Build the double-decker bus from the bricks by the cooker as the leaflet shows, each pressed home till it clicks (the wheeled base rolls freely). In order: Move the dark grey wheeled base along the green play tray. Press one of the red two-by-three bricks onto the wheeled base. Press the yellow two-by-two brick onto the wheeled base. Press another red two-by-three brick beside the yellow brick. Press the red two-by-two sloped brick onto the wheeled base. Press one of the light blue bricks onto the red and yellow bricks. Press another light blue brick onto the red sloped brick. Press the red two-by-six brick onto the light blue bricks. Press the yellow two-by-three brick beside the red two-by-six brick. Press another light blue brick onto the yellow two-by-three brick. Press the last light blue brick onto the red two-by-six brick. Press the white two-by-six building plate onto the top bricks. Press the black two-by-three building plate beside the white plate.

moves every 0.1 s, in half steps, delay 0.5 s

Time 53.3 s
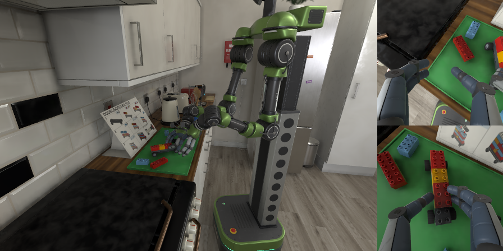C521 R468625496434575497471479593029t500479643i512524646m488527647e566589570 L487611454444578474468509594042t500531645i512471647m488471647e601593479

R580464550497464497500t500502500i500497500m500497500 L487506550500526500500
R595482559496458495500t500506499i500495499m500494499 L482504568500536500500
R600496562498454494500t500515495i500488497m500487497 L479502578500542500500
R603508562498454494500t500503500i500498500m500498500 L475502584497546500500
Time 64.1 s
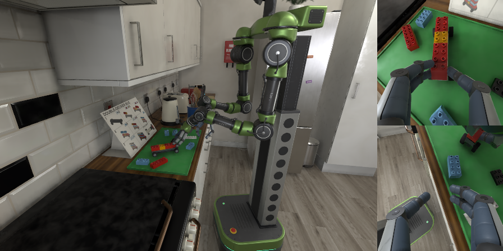C521 R520623527466580450410488542038t500472645i512527647m488527647e602592594 L476624501441572463469521593023t500520644i512480645m488479646e595593479

hold
hold
hold
L503526497504500499500
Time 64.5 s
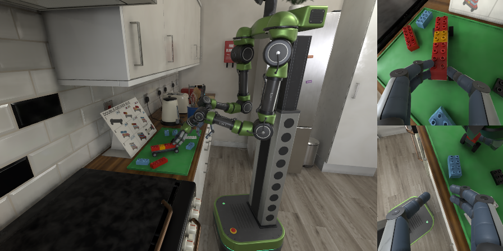C521 R520623527466580450410488542038t500472645i512527647m488527647e602592594 L476625501441571462468523592023t500519643i512479645m488478646e595593479

L505528496507500502500
L506532495510500505500
L506534495510502505500
L506534495508500504500
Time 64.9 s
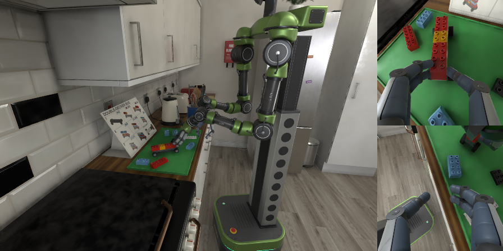C521 R520623527466580450410488542038t500472645i512527647m488527647e602592593 L476625501441571462468523592023t500518643i512479645m488477646e595593479

hold
L503532495505500496500
hold
hold
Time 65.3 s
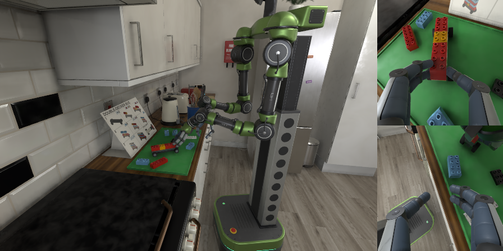C521 R520623527466580450410488542038t500472645i512527647m488527647e602592593 L476625501438570464467519593023t500518643i512478646m488477646e597593478

hold
hold
L504516499502500499500t500479491i500520494m500522493
L503502500500500500500t500491497i500509498m500509498
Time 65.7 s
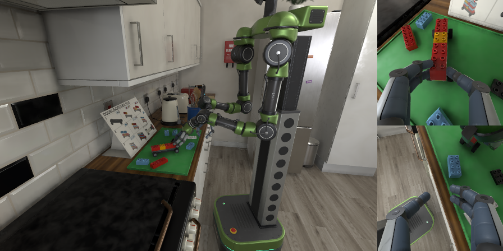C521 R520623527466580450410488542038t500472645i512527647m488527647e602592594 L476625501436569465467517593023t500518643i512479645m488477646e598593478

L503498500t500501500i500499500m500499500
L500498500t500502500i500498500m500498500
L500498500t500502500i500497500m500497500
L503494500t500503500i500497500m500497500
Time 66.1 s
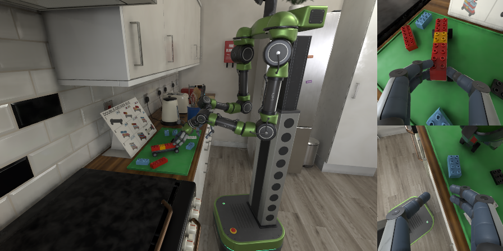C521 R520623527466580450410488542038t500472645i512527647m488527647e602592593 L476625501436569465467517593023t500518643i512479645m488477646e599593478

L502486499t500509501i500493500m500494500
L499478496t500509502m500496500
L486464486500504500500t500507502
L470452473502510499500t500502501i500500501m500501500
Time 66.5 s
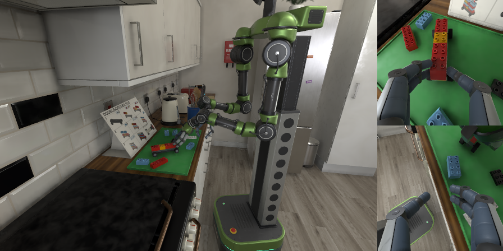C521 R519623527466580450410488542038t500472645i512527647m488527647e602592593 L476625501437569465467517593029t500521643i512476646m488474647e599593478

L446450452503518497500m500501500
L427456433505524496500t500501500
L413474419505528493500t500501500
L405488413505530493500
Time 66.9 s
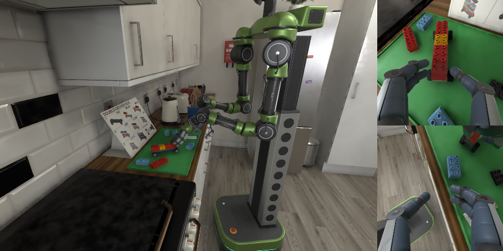C521 R520623527466580450410488542038t500472645i512527647m488527647e602592593 L476622501436569465468517593043t500530645i512470646m488470647e598593478

L401502411505530493500
L402512413505530493500
L406520414503530495500
L414526421503528495500
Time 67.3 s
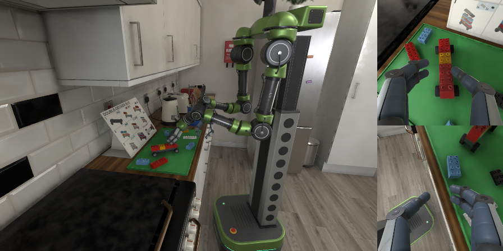C521 R520623527466580450410488542038t500472645i512527647m488527647e602592593 L465615491434571475479516597043t500531645i512471647m488470647e588593479

L427530433502524496500
L442532447502518496500
L463528466500512497500
L480522480500506497500
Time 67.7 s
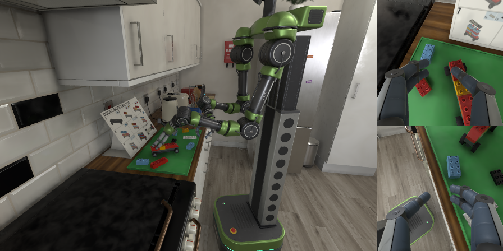C521 R520623527466580450410488542038t500472645i512527647m488527647e602592594 L448616477434574488497513599043t500531645i512471647m488470647e570589475

L494514492
hold
hold
hold
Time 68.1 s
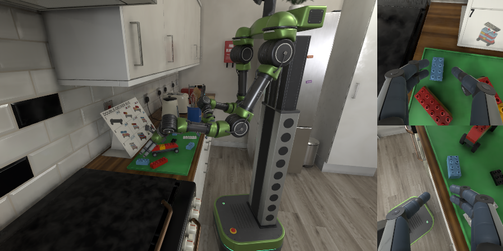C521 R520623527466580450410488542038t500472645i512527647m488527647e602592594 L437622467435576497510512599043t500531645i512471647m488470647e556583469

hold
hold
hold
L503506500
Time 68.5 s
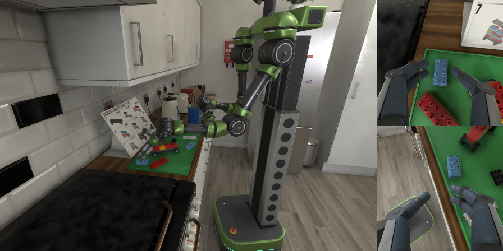C521 R520623527466580450410488542038t500472645i512527647m488527647e602592594 L436624466436577498511512599043t500531645i512471647m488470647e554582469

L503516500
L503532500
L503540500
L501538502
L501528502
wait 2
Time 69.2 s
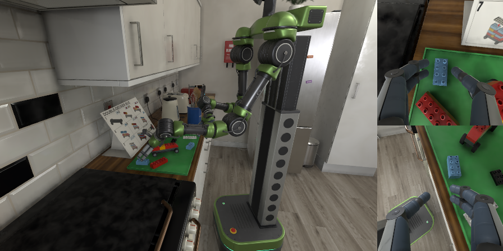C521 R520623527466580450410488542038t500472645i512527647m488527647e602592594 L436626466436577498511512599043t500531645i512471647m488470647e554582469

L503500500
Lt500496500i500505500m500504500
Lt500488500i500512500m500512500
L503500500m500512500
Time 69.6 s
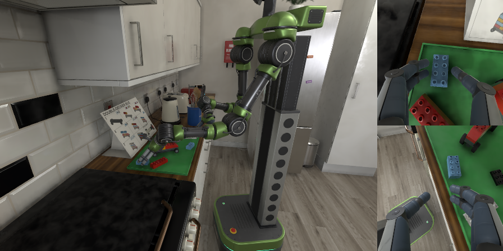C521 R520623527466580450410488542038t500472645i512527647m488527647e602592594 L436632466436577498511512599043t500531645i512471647m488470647e554582469

Lt500496499i500504499m500504499
Lt500488495i500510496m500510496
L501500502500502500500t500477490i500518493m500518493
Lt500473487i500521491m500522491
Lt500473487i500522491m500523491
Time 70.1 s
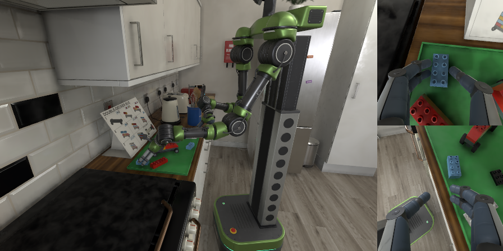C521 R520623527466580450410488542038t500472645i512527647m488527647e602592594 L436632466436577498511512599027t500523646i512479647m488478647e554582469

Li500523491m500524490
hold
hold
hold
hold
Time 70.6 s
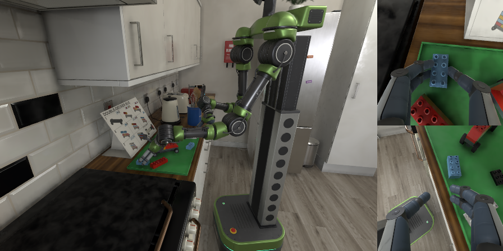C521 R520623527466580450410488542038t500472645i512527647m488527647e602592594 L436632466436577498511512599024t500520644i512480646m488479646e554582469

hold
L501488502500498500500
L505474506
L514452520498490501500
L524434537498482504500
L536426561495470507500
L548426578494462508500
L554442591494456508500
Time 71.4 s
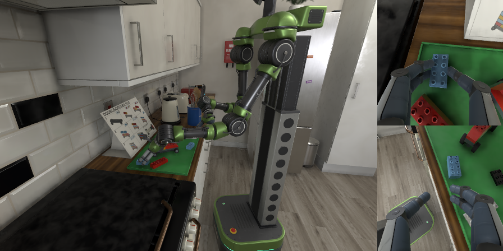C521 R520623527466580450410488542038t500472645i512527647m488527647e602592594 L436631466436576498511512599023t500520644i512481646m488479646e554582469

L554456591494456508500
L549478582494460508500
L540494569495466507500
L530508548497476505500
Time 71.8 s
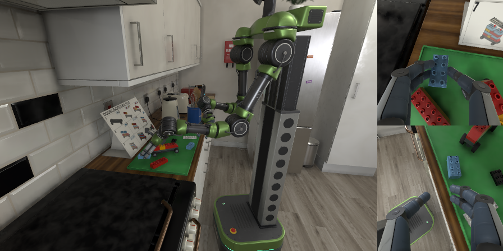C521 R520623527466580450410488542038t500472645i512527647m488527647e602592594 L441620474435575487497515599023t500520644i512481646m488479646e563587474

L520512530498484504500
L512510514
L505504506
hold
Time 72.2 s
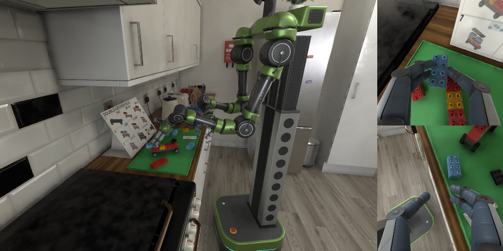C521 R520623527466580450410488542038t500472645i512527647m488527647e602592594 L449615488437571469473518595023t500520644i512481646m488479646e573590481

hold
hold
hold
hold
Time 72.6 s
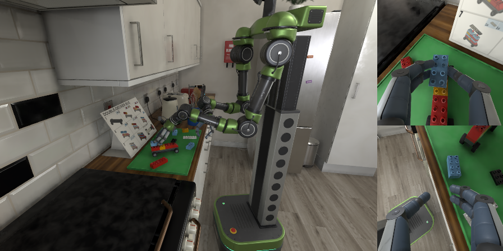C521 R520623527466580450410488542038t500472645i512527647m488527647e602592594 L451616492439570464466518592023t500520644i512481646m488479646e575591482

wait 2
L500502500498498501500
L500506500498496504500
L501506502498494504500t500474489i500521492m500525490
L503506500
L503506500
L502508499
L502510499
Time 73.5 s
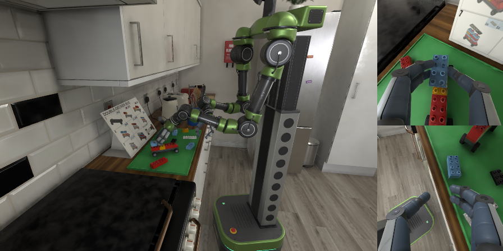C521 R520623527466580450410488542038t500472645i512527647m488527647e602592594 L451617492438570463465518592023t500520644i512481646m488479646e575591482

L502510499
L503514500497500500500
L504522502495500497500
L503528503493500495500
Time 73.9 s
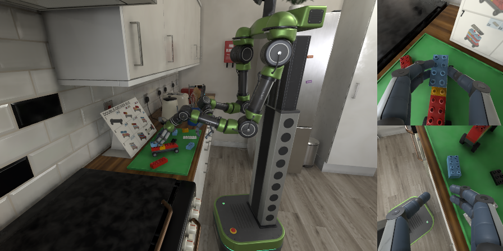C521 R520623527466580450410488542038t500472645i512527647m488527647e602592594 L451618492438568461463518591023t500520644i512481646m488479646e576591482

L501536502493500495500
L501542502493500495500t500474487i500522491m500524491
L503542500495500494500
L506542500496500493500
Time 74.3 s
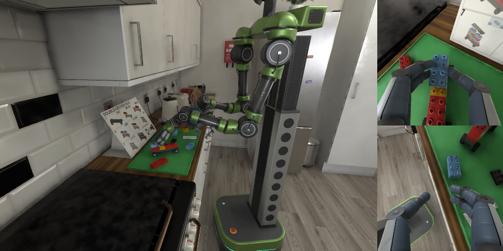C521 R520623527466580450410488542038t500472645i512527647m488527647e602592594 L451619492438568461463519591023t500520644i512481646m488479646e576591482

hold
hold
hold
hold
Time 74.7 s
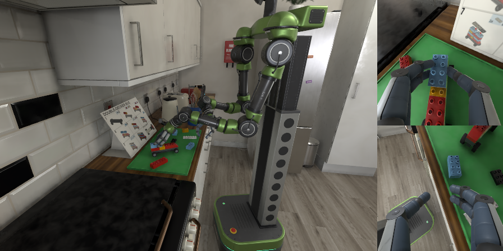C521 R520623527466580450410488542038t500472645i512527647m488527647e602592593 L450620492438566458463523590023t500518643i512479646m488477646e575590483

R489500493 L503518495509502495500t500488495i500514496m500514496
R481500487 L505502493514502498500t500501500i500501500m500501500
R462502474 L504498492514502498500t500502500i500499500m500499500
R449500462 L500496494t500502500i500498500m500498500
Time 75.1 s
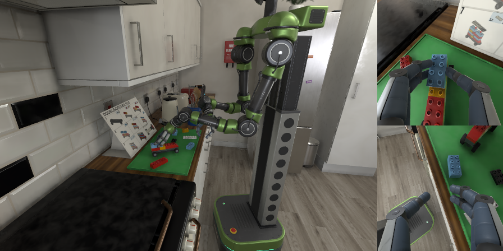C521 R520623527466580450410488542038t500472645i512527647m488527647e602592593 L450620493438565456462524589023t500517642i512477646m488476646e575590483

R434500451 Lt500502500i500497500m500496500
R429498445 L503494497t500507501i500494500m500494500
R432500448 L504486499t500510502i500494500
R440500454 L503478497500498500500t500510503m500497500
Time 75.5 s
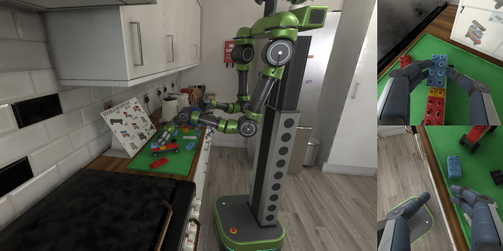C521 R519623526466580450410488542038t500472645i512527647m488527647e599593593 L451620492438567459463521591026t500519642i512476646m488475647e576591482

R456500467 L505460490502496499500t500505502i500498500
R471500478 L507442478502492499500t500501501i500501500m500501500
L514436451505482496500t500495499i500504499m500504499
L521444422507472496500t500500501i500500501m500501500
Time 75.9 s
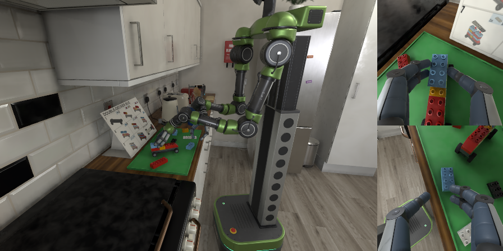C521 R506624517466580450410488542038t500472645i512527647m488527647e587593587 L451620492438568461463519591039t500526643i512471646m488470647e576591482

L525466400509464495500t500501500i500500501
L529490386510460494500
L528512384510460494500
L527524390510462494500
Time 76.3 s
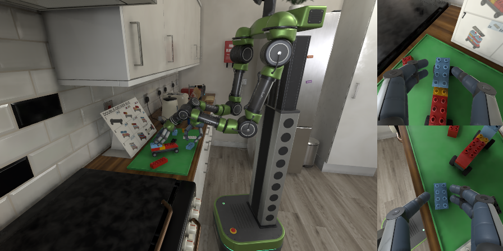C521 R500624512466580450410488542038t500472645i512527647m488527647e580593584 L451613490440569460461518590044t500531645i512470646m488469647e575590482

L523528407509468495500
L520526425507474496500
L514520449504482499500
L511514467502488499500
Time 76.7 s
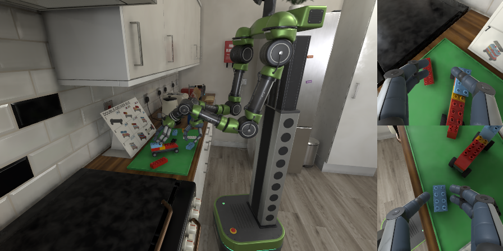C521 R500624512466580450410488542038t500472645i512527647m488527647e580593584 L455608473451573453444515582044t500531645i512470647m488470647e575591479

L507508484
hold
hold
hold
